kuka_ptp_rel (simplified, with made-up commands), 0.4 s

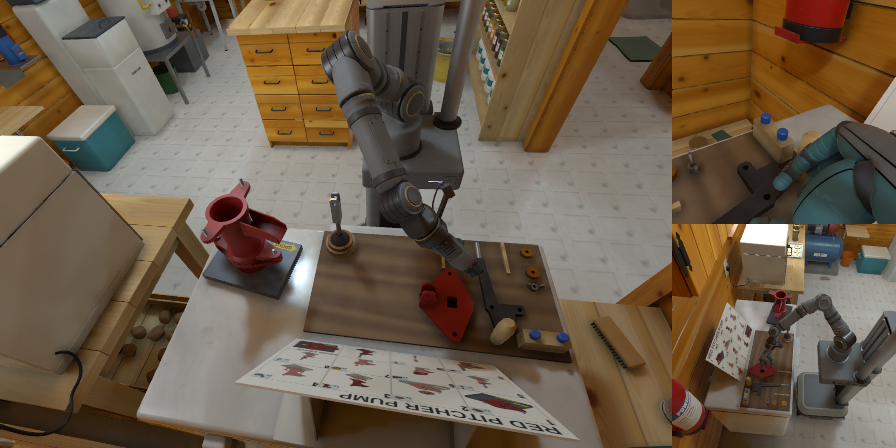R joints 45 45 57 103 18 33 -35, 497 154 131, -32 50 -80, 86 51 -3, 16, tips 13 20 105, 13 59 105, 5 37 62. Torso joints 581. Base. Camera 880 -30 722, -61 -15 -78, -13 99 -9

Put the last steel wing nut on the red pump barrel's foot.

PTP_REL {A1 -15.59, A2 15.86, A3 -2.25, A4 -12.26, A5 -0.39, A6 -2.51, A7 -0.44}
GRIP(16.0)
